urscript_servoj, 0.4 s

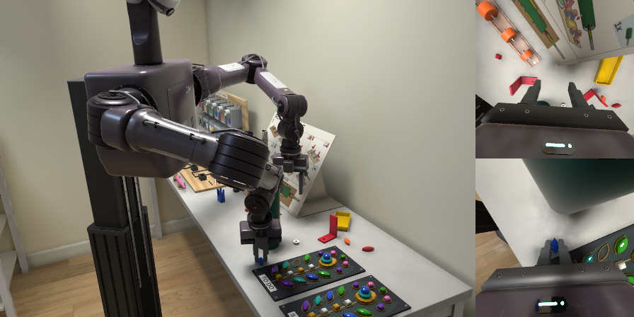R joints 82 17 -118 106 -51 -12 68, 324 16 819, -6 20 -98, 96 29 0, 13. L joints 100 66 -118 121 -71 -7 48, 377 277 917, 1 0 -100, 100 -9 1, 55. Torso joints 778. Base. Camera 539 -921 1460, -26 91 -33, 97 26 -5
servoj([1.4244, 0.2948, -2.0596, 1.8559, -0.8920, -0.2096, 1.1877]) # right
rq_move(224) # right
servoj([1.7459, 1.1538, -2.0595, 2.1171, -1.2460, -0.1138, 0.8397]) # left
rq_move(126) # left
set_torso([0.778])
set_base([0.000, 0.000, 0.0000])

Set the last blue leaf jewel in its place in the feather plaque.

servoj([1.4621, 0.3183, -2.0073, 1.8637, -0.9429, -0.1723, 1.2542]) # right
rq_move(255) # right
set_base([0.000, 0.000, 0.0001])
